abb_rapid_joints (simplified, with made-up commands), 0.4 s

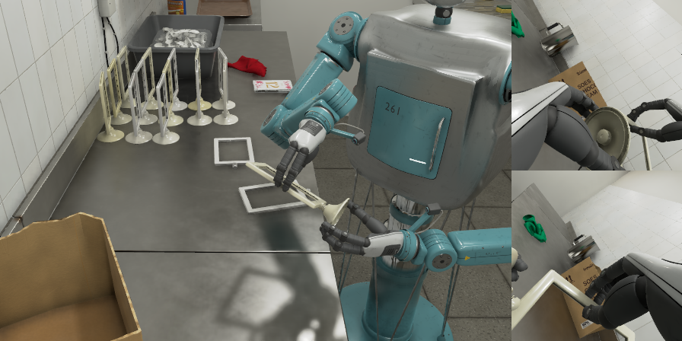R joints 47 12 -49 121 -9 -90 31, 528 -41 225, 54 -9 -84, 81 30 50, 9, tips 14 34 124, 24 58 125, 6 58 125. L joints 14 32 -41 103 30 16 99, 469 53 159, 17 -94 29, -98 -18 -1, 86, tips 15 9 124, 21 -94 125, 4 -89 125. Torso joints 336. Camera 1168 500 767, -61 -60 -52, -70 71 1
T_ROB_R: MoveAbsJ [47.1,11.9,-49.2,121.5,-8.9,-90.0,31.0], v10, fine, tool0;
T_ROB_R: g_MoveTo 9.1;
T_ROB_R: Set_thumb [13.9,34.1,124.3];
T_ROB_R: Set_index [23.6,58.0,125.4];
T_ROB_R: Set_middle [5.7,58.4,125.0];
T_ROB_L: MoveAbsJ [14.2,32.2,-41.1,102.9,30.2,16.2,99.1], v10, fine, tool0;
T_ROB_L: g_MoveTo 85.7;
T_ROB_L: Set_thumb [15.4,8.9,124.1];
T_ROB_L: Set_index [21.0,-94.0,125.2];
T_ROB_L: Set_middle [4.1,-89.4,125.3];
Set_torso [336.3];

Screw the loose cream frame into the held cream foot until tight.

T_ROB_R: MoveAbsJ [47.1,11.9,-49.2,121.5,-8.8,-90.1,31.0], v10, fine, tool0;
T_ROB_R: g_MoveTo 0.0;
T_ROB_R: Set_thumb [15.8,50.9,118.4];
T_ROB_R: Set_index [22.4,51.1,123.0];
T_ROB_R: Set_middle [5.4,50.8,121.8];
T_ROB_L: g_MoveTo 66.0;
T_ROB_L: Set_thumb [15.4,-3.8,126.3];
T_ROB_L: Set_index [21.0,-86.3,126.3];
T_ROB_L: Set_middle [4.1,-85.6,125.4];
